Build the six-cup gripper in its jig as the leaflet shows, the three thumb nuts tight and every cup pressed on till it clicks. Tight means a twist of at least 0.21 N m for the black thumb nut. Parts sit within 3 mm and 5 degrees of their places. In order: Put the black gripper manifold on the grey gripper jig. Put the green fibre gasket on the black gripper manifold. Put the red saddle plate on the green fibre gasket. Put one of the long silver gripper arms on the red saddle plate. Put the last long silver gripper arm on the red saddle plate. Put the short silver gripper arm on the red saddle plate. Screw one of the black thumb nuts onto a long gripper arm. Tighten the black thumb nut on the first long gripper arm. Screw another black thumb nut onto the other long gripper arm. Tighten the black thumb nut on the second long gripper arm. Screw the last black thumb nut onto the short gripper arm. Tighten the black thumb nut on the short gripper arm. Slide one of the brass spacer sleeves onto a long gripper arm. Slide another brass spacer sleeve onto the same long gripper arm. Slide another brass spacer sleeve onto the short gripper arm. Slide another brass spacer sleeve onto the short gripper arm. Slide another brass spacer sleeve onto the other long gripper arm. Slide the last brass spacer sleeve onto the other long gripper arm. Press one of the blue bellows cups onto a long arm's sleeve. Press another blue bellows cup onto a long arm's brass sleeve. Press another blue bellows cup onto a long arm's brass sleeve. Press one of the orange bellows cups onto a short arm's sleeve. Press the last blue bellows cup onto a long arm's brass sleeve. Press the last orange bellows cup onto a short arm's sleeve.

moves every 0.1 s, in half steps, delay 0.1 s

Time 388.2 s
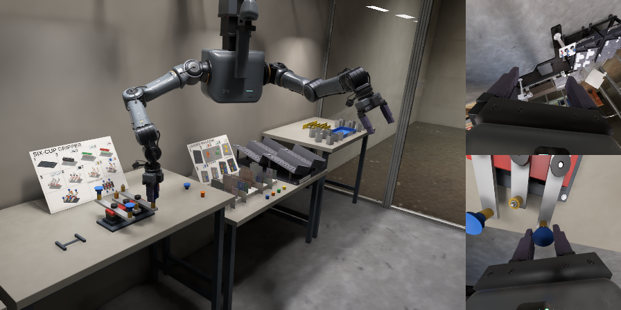C518 R421678613501600500525499597039e389579672 L649581594550583473583464542094e603560694

R495492503
R498496501
hold
hold
hold
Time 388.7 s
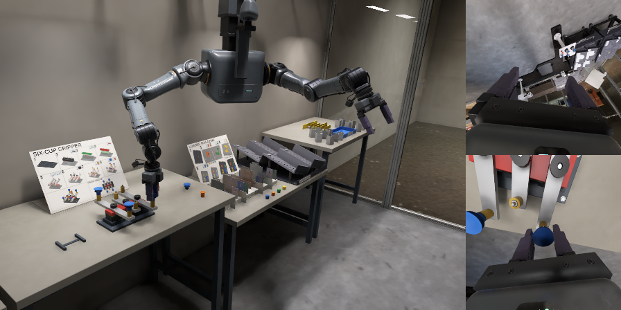C518 R420677614500600501525499597039e388579672 L649581595550583473583464542094e603560694

hold
hold
R501498497
hold
hold
R503498496498500501511
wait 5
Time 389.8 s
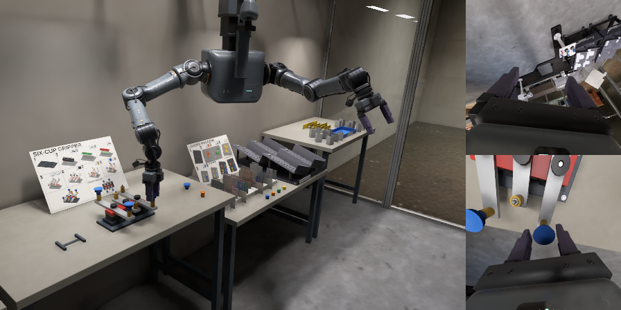C518 R421676613500600500525500597050e389579672 L649581595550583473583464542094e603560694

hold
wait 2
R498500501
hold
R499500503
hold
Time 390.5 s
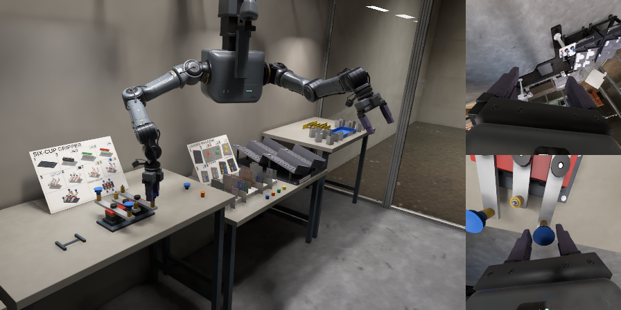C518 R421676613500600500525500597050e388579672 L649581595550583473583464542094e603560694

hold
hold
R498466505
R497432517
R492428542
R489444572502498499500
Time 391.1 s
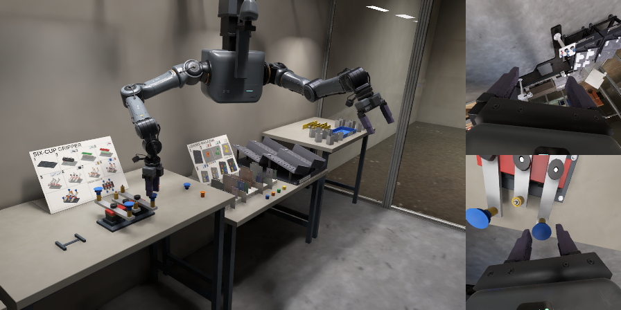C518 R420669615500600499525501597050e385574674 L649581595550583473583464542094e603560694

R487472596502496499500
R486498603502496499500
R486518606502496499500
R486526603500496500500
R486530603500496500500
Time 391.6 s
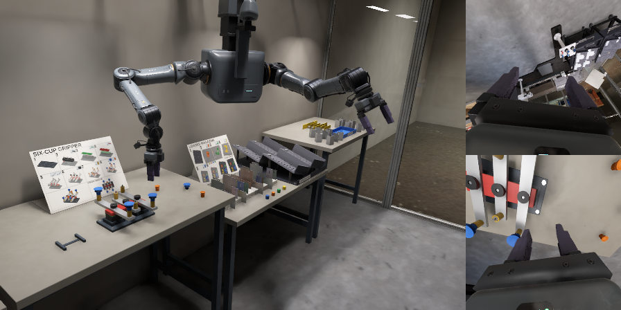C518 R416664643499600500522500598050e372553688 L649581595549583473583464542094e603560694

R486532601501496497500
R486534601501496497500
R486534601500496500500
R486534601500496500500
R485532599500496500500
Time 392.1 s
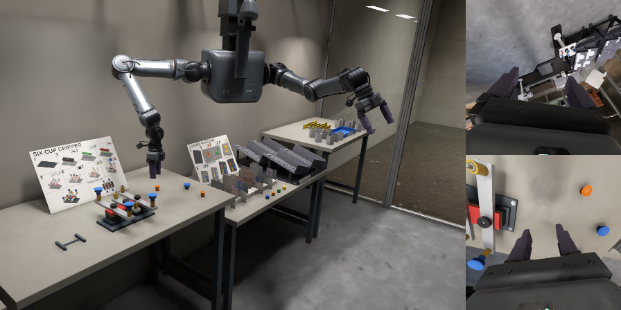C518 R412673671500600500518500598050e371543692 L649581595549583473583464542094e603560694

R485534599
R487540596500496500500
R490556583
R492570564
R495570540
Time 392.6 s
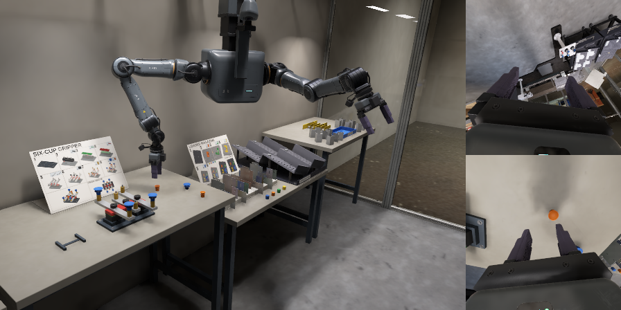C518 R409686696500600500516500599050e370551692 L649581595549583473583464542094e603560694

R497560517500498500500
R499534503
R500510500
hold
hold
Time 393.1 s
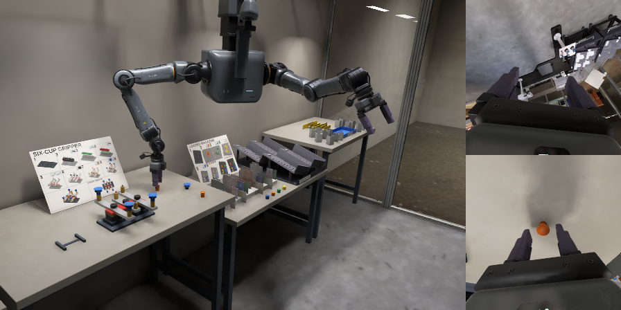C518 R408696700500600500515500599050e371559693 L649581595550583473583464542094e603560694

R501510497
R501520497499500498500
R502526499
R500526500
R500520500
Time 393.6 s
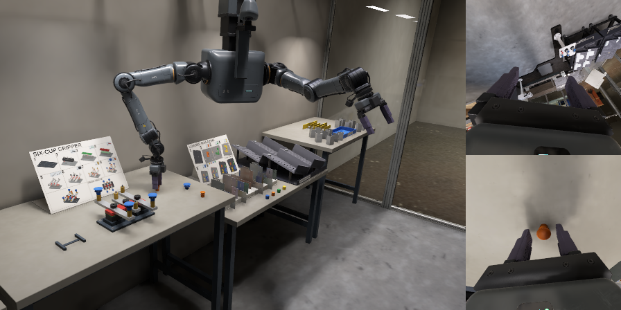C518 R408701700500600500515500599050e371563693 L649581595550583473583464542094e603560694

R500512500
hold
R500502500
hold
hold
R500500500500500500497
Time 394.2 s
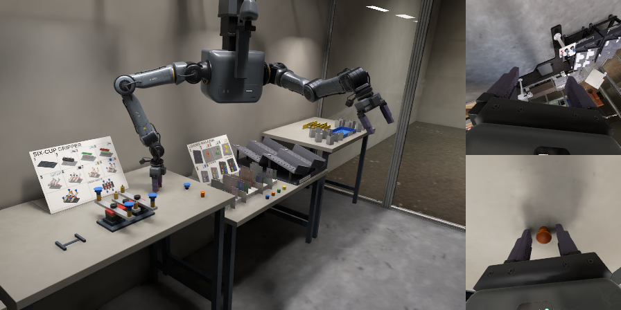C518 R408703700500600500515500599050e372566693 L649581595550583473583464542094e603560694

hold
hold
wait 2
R500500500500502500497
hold
R500500500500500500497
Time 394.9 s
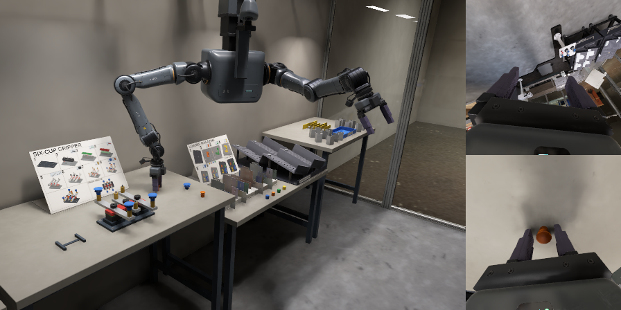C518 R408703700500600500516500599044e372566693 L649581595550583473583464542094e603560694

hold
R500500500500500500497
hold
R500500500500500500497
hold
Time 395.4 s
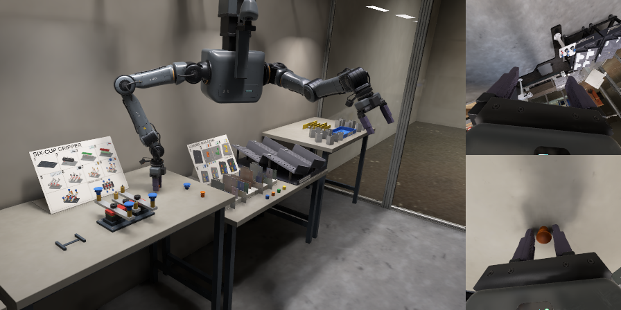C518 R408703700500600500515500599034e372566693 L649581595550583473583464542094e603560694

R500500500500500500497
hold
R500500500500500500497
hold
R500500500500500500497
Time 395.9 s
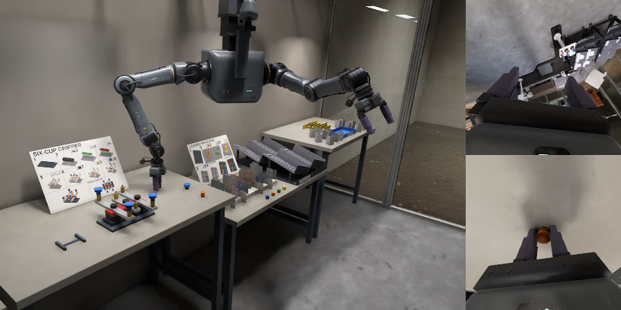C518 R408703700501600500515500599029e372566693 L649581595550583473583464542094e603560694

hold
R500500500500500500497
hold
hold
R500500500500500500497
hold
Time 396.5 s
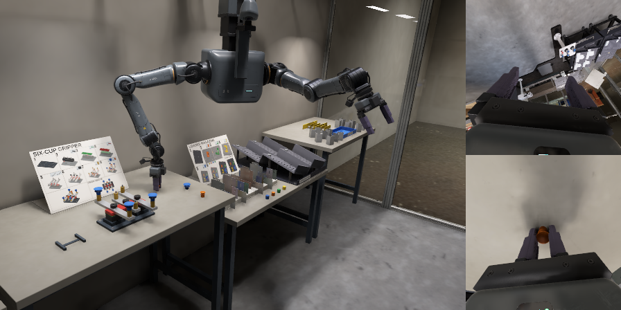C518 R408703700501600500515500599024e372566693 L649581595550583473583464542094e603560694

hold
hold
R496468493500500500497
R491436482
R480424461
R474430444
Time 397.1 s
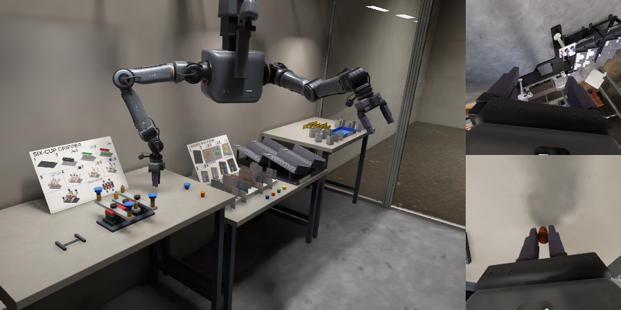C518 R407694697500600500515500599022e371559693 L649581595550583473583464542094e603560694

R466442428
R462456419502500499500e499454507
R459466413
R459470413
R459472413
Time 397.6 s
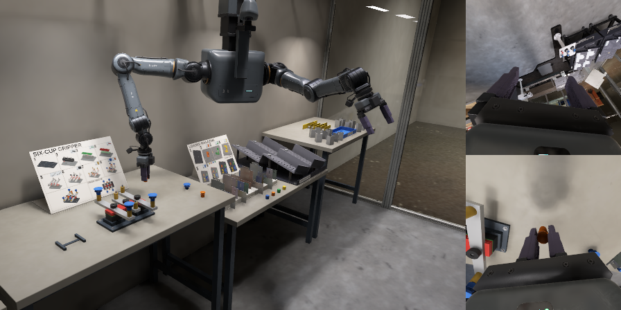C518 R397681676501600500515500599022e370543693 L649581595550583473583464542094e603560694

R460472411
R460472411
R458472411503498501500
R458472411
R460472411500500500500
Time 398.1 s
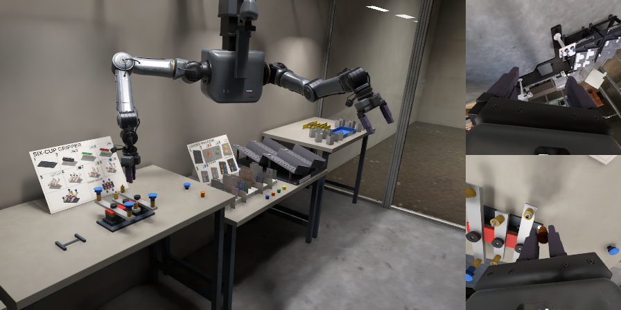C518 R385673651501600502515498599022e371542693 L649581595550583473583464542094e603560694

R461478412
R462488419
R472512440
R483532466
R494528487
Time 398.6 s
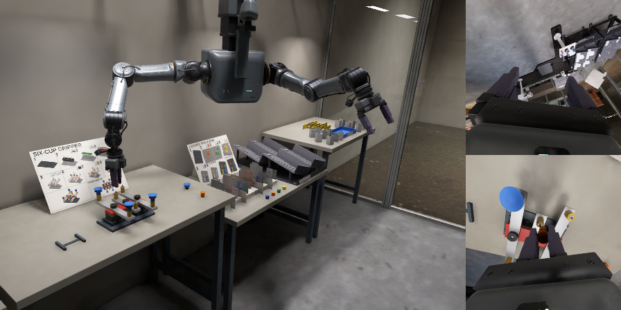C518 R376672630501600502515498599023e373556687 L649581595550583473583464542094e603560694

R498510496
hold
R500500500500500500507
R500500500502500499507
R500502500502494499500
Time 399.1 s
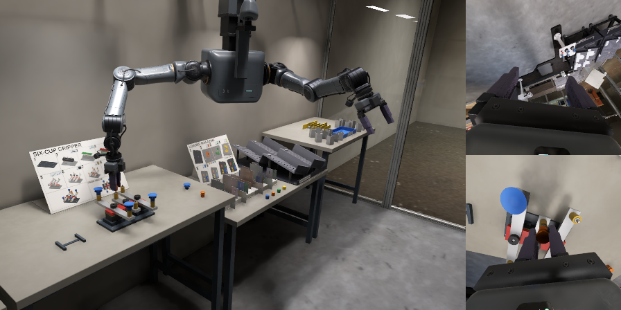C518 R375673629501600502515498599025e373558687 L649581595550583473583464542094e603560694

R498504501501484502507
R498506501501460502500
R500506500500434500500
R500504500500420500500
R500504500500416500507
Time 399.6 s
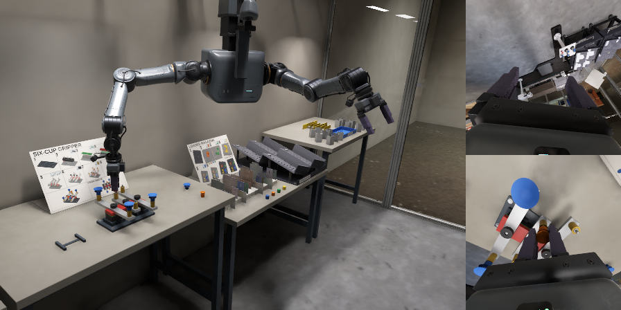C518 R375675629500600502477498597026e374559686 L649581595550583473583464542094e603560694

R500506500500426500500
R500506500500444500500
R500506500500470500500
R499502498500490500500
hold
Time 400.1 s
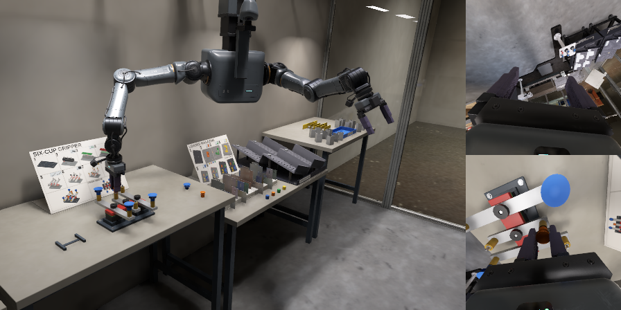C518 R375676630499600502432498573026e374560686 L649581595550583473583464542094e603560694

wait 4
R499498498
hold
hold
R501500497500500500490
R501504497497500499500
R501508497
R501510497
R503508496
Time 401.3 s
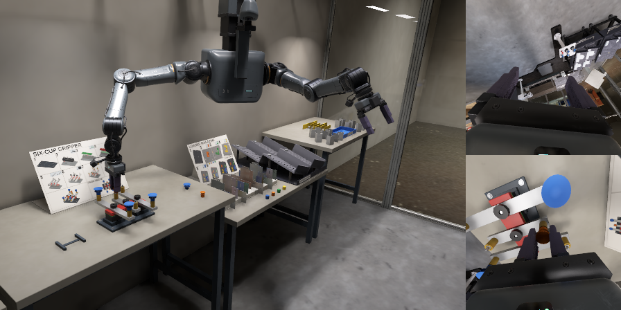C518 R375676629499600502432498573026e374560686 L649581595550583473583464542094e603560694

R503508496
hold
hold
R501500497
R501494497
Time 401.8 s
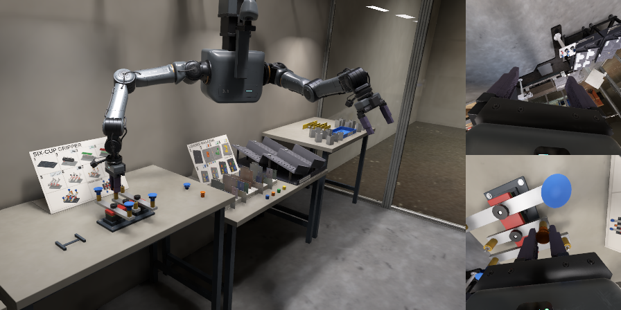C518 R375677630499600502432498573026e374560686 L649582595550583473583464542094e603560694

hold
hold
R498494496
hold
R499498498500500500500
hold
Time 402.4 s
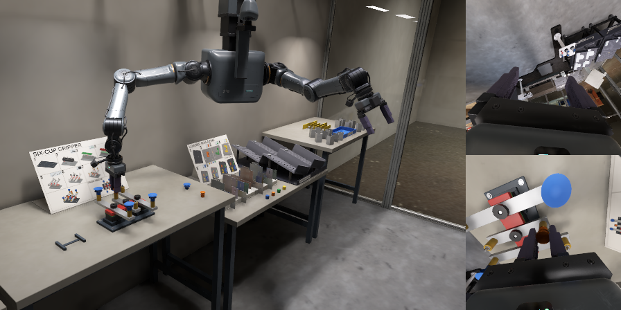C518 R375677630499600502432498573026e374560686 L649581595550583473583464542094e603560694

hold
R499498498
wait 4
R499498498500500500514
hold
hold
hold
R500500500
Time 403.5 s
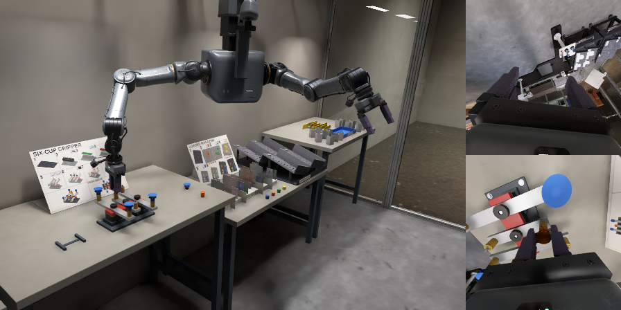C518 R375676629499600501432498573038e374560686 L649581595550583473583464542094e603560694

hold
hold
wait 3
R501500502
R501502502
hold
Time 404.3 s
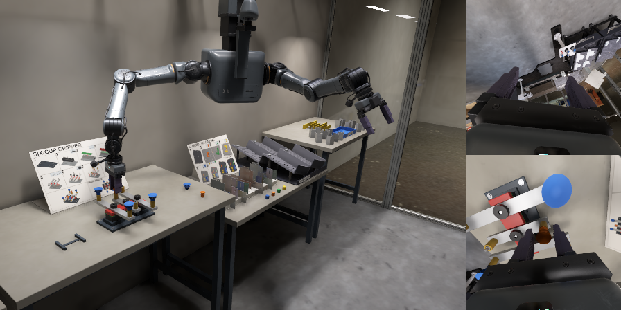C518 R375677630499600502432498573040e374560686 L649581595550583473583464542094e603560694

hold
R502494504500500500514
R513472512
R524454526
R541470547500502500500
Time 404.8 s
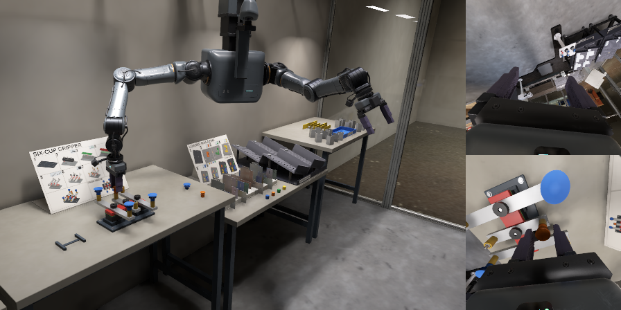C518 R377674631499600502432498573045e373557687 L649581595550583473583464542094e603560694

R560500566
R569518575501504497500
R567522576
R564522575500502500500
R566524574500504500500
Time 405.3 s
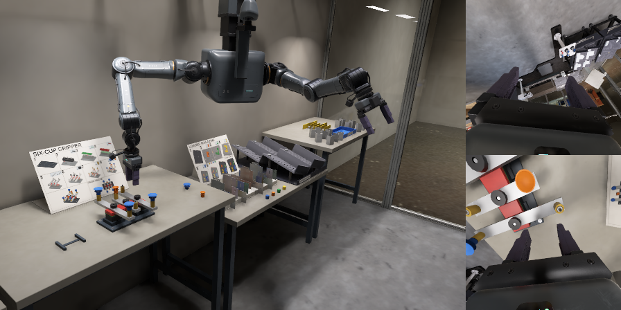C518 R392673648499600502434498575054e371547691 L649581595549583473583464542094e603560694

R565524573499504498500
R566524574
R566524574500502500500
R565524573500504500500
R564524575
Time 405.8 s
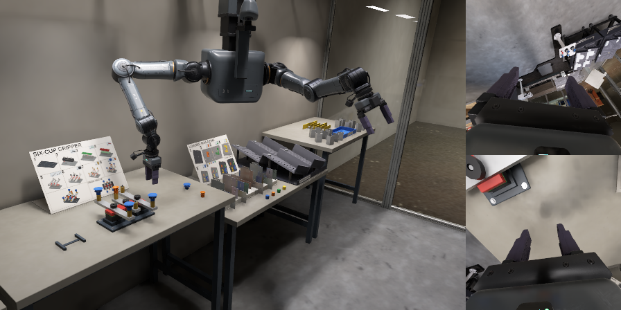C518 R412681671499600501436499577054e371552690 L649581595550583473583464542094e603560694

R566524574499502498500
R566524574499504498500
R565524573
R565524573500502500500
R566524574500504500500
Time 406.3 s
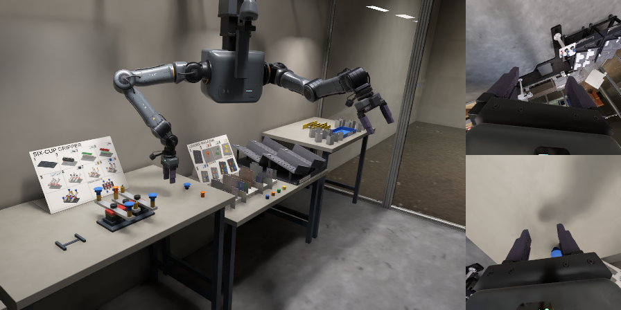C518 R430687692500600501438500579054e373567690 L649581595550583473583464542094e603560694

R563524573
R558526567500502500500
R546530553
R532530538500502500500
R518518518e512526501
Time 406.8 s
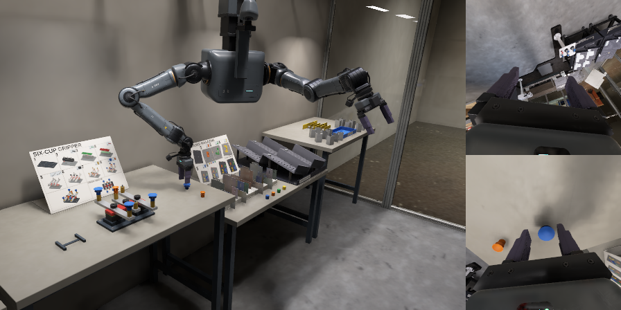C518 R446695709500600500440500580054e378585694 L649581595550583473583464542094e603560694

hold
hold
R498500501
hold
R500502500
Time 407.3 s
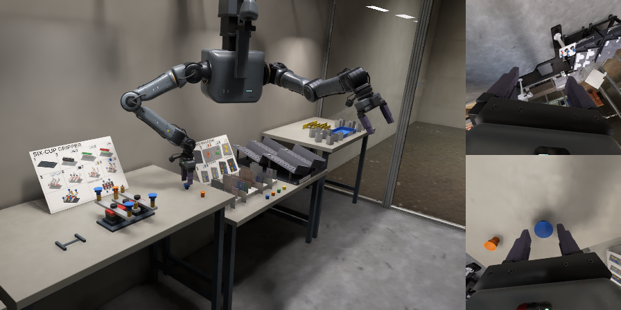C518 R447696710500600500441500581054e378586694 L649581595550583473583464542094e603560694

R500510500
R500520500
R501526502
R500526500
R500520500
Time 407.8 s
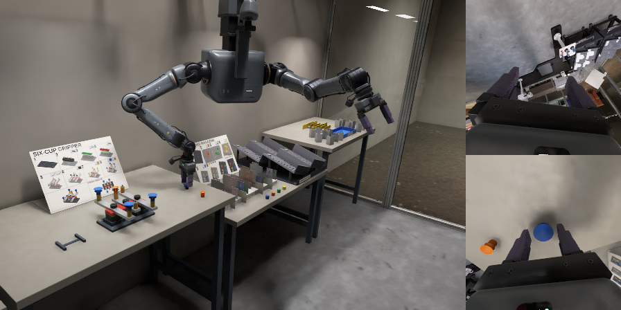C518 R447700711500600500441500581054e379588694 L649581595550583473583464542094e603560694

R500512500
hold
R500502500
hold
hold
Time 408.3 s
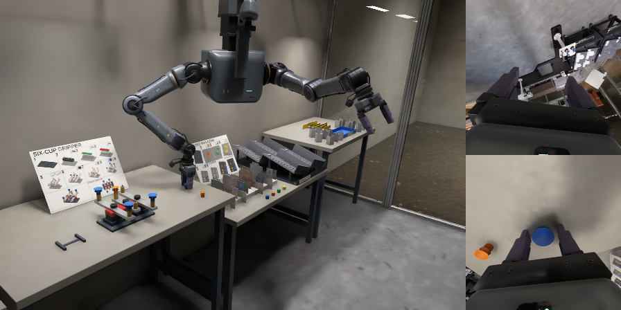C518 R447703711500600500441500581054e380590695 L649581595550583473583464542094e603560694

R500500500499500498497
hold
hold
hold
R500500500500500500497
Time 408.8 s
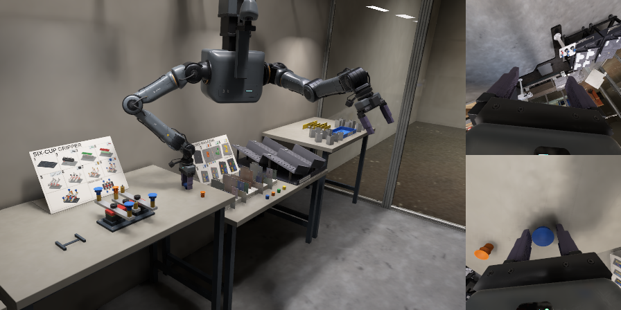C518 R447703711501600500441500581051e380590695 L649581595550583473583464542094e603560694

hold
R500500500500500500497
hold
R500500500500500500497
hold
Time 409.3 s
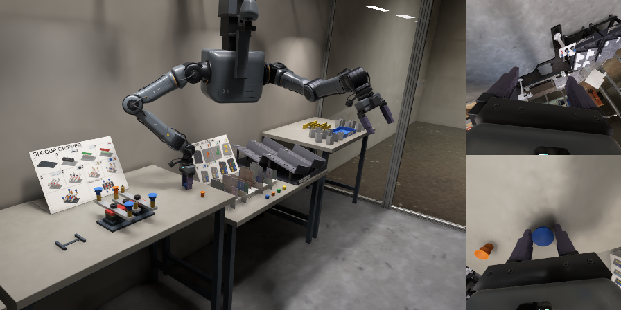C518 R447703711501600500441500581042e380590695 L649581595550583473583464542094e603560694

R500500500500500500497
hold
R500500500500500500497
hold
hold
R500500500500500500497
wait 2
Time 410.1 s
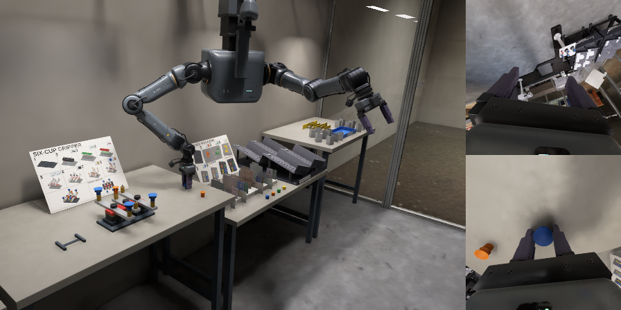C518 R447703711501600500441500581036e380590695 L649581595550583473583464542094e603560694

R491470491500500500497
R479442479
R456444461
R442456446
R432466440500500500497
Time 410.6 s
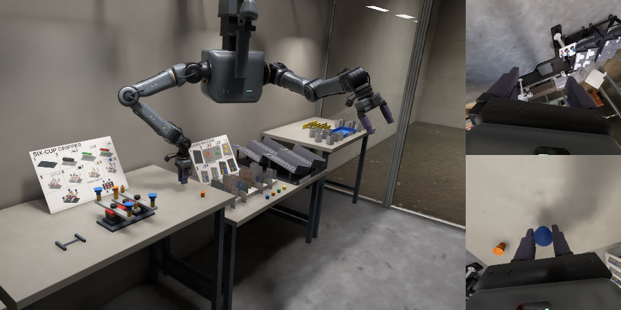C518 R440693705501600500441501581034e376579693 L649581595550583473583464542094e603560694

R428472436
R428474436
R429474435
R428476436
R428476436500500500497
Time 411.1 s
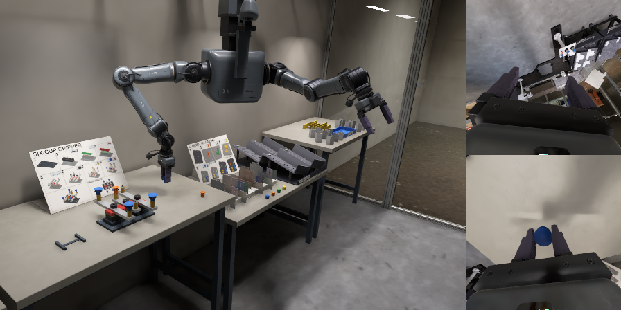C518 R420685687501600500441501581033e371557691 L649581595550583473583464542094e603560694

R428474436
R429474435
R429476435
R428476436
R427474434
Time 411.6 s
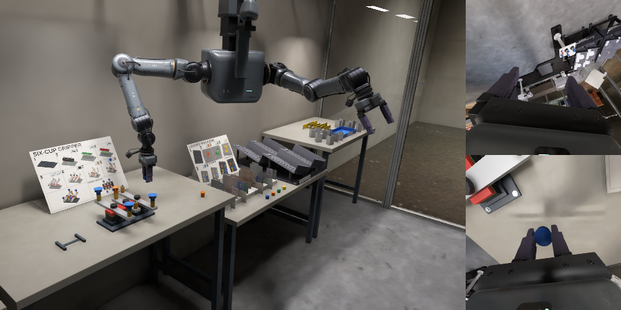C518 R400678668501600500441501581032e371544692 L649581595550583473583464542094e603560694

R428474436
R432476436
R436480443
R446494451
R460506464
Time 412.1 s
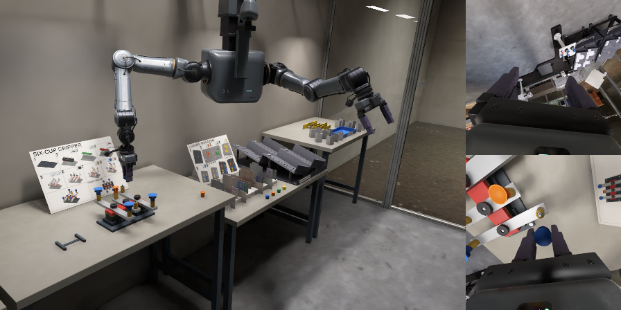C518 R381672651501600500441501581032e371539692 L649581595550583473583464542094e603560694

R479506481
R493502495
hold
hold
R503504501498506501497
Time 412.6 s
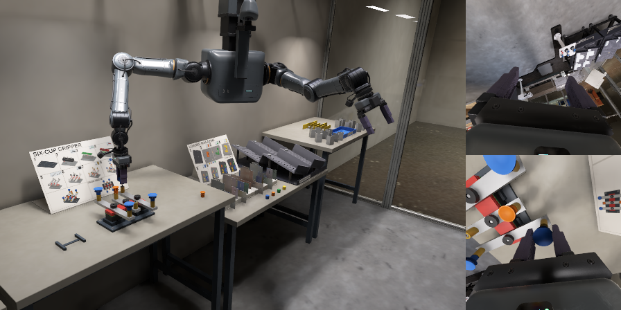C518 R377673648501600500441501581037e371542691 L649581595550583473583464542094e603560694

R503508501498516501500
R501510502500540500507
R500508500500566500500
R500504500500580500507
R500504500500584500500
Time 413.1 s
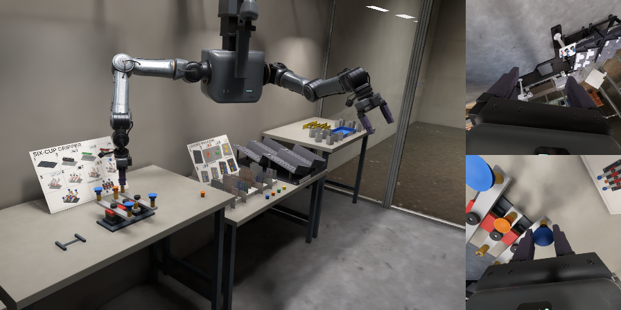C518 R378675648500600499475501597038e371544691 L649581595550583473583464542094e603560694

R500506500500574500507
R500506500500556500500
R500502500500530500500
R500500500500510500500
hold
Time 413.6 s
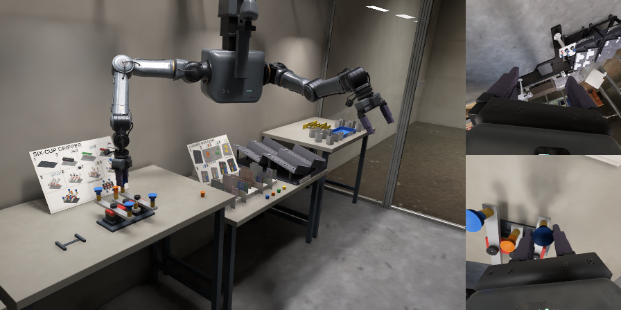C518 R378676648500600499526501597039e371545691 L649581595550583473583464542094e603560694

hold
R500502500500498500490
R500506500
R502508499
R502510499
R502514499
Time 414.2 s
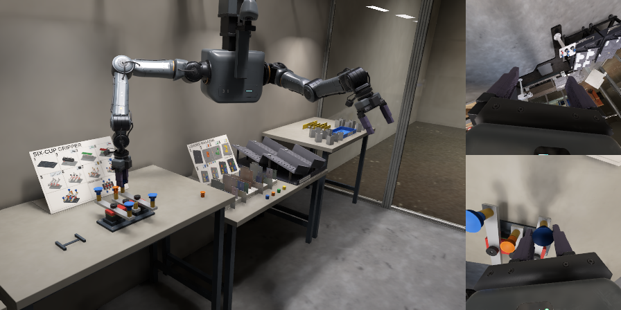C518 R377677648499600499526501597038e371545691 L649581595549583473583464542094e603560694

R504514498499500498500
R505512497
R507510496
R507502496
R505494497
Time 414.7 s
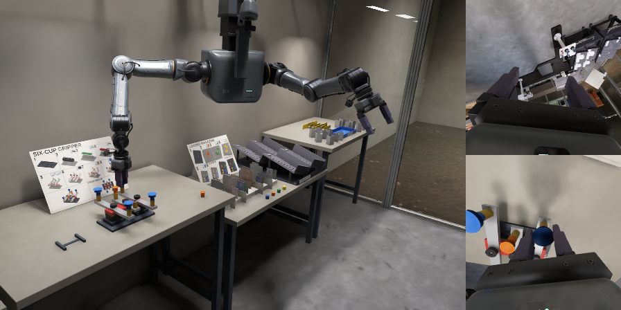C518 R377677648500600499526501597038e371546691 L649582595549583473583464542094e603560694

hold
R501498502
hold
hold
R500498500502500499512
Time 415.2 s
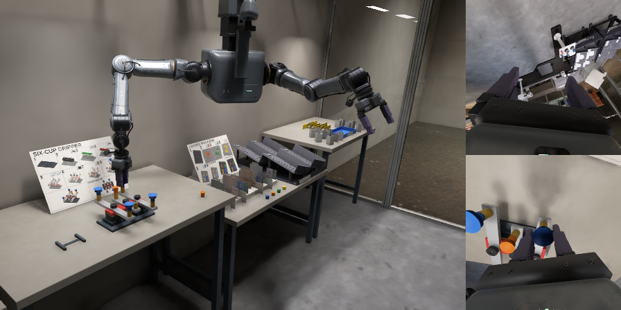C518 R378677648500600499526501597038e371545691 L649581595550583473583464542094e603560694

hold
hold
hold
hold
hold
R505468502
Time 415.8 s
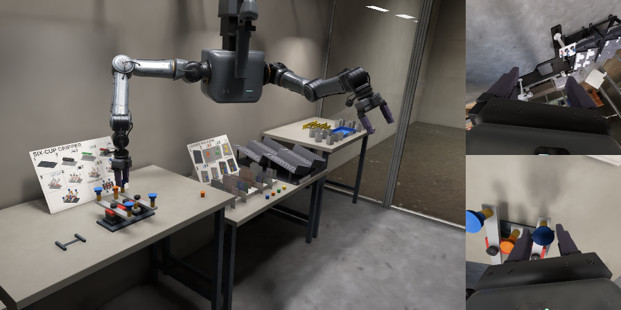C518 R378676648500600499526501597050e371545691 L649581595550583473583464542094e603560694

R514436506
R537430515e498444523
R563448529500498500500
R585476536502496499500
R591502539502496499500
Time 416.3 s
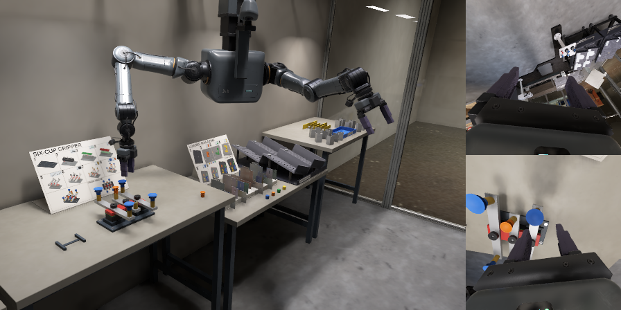C518 R386663651500600499525501597050e371534695 L649581595549583473583464542094e603560694

R593520539500496500500
R590530538
R589536536500498500500
R588538537502496499500
R588538537
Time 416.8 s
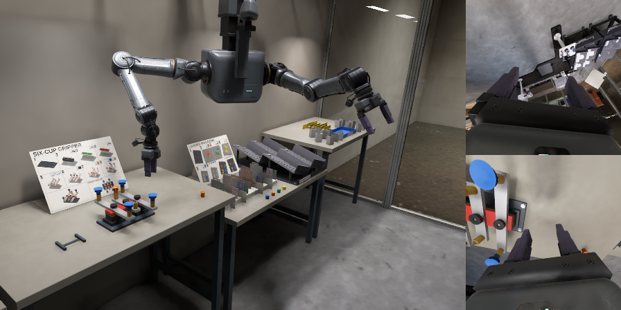C518 R411668662500600499522501598050e371543692 L649581595550583473583464542094e603560694

R588538537500496500500
R588538537
R588538537500498500500
R588538537500496500500
R589538536
